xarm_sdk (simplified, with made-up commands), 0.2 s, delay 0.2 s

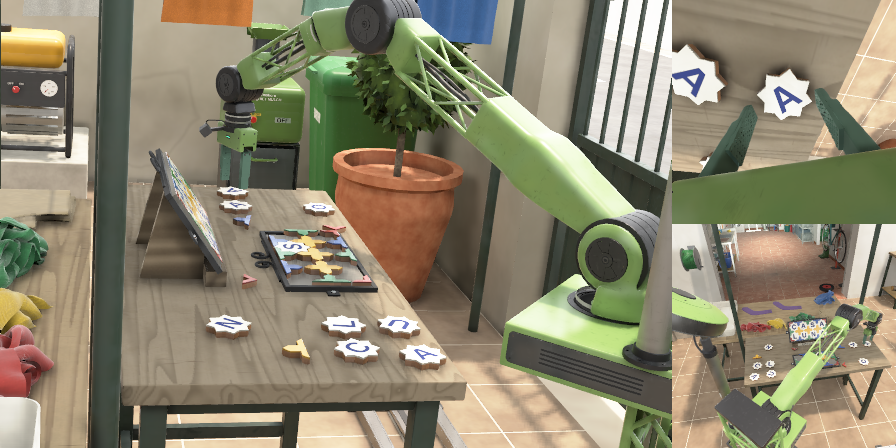R 1073 -173 39, 0 0 -100, 93 -37 0, 77. Base. Camera -396 1800 699, 49 -82 -29, -84 -53 9
arm.set_servo_cartesian([1072.7, -173.0, 38.6, -179.8, 0.0, 68.5])
arm.set_gripper_position(633)
base.move(0.0, 0.0, 0.0)

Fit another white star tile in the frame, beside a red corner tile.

arm.set_servo_cartesian([1073.8, -173.2, 37.7, -180.1, 0.0, 68.1])
base.move(0.0, -0.1, 0.0)
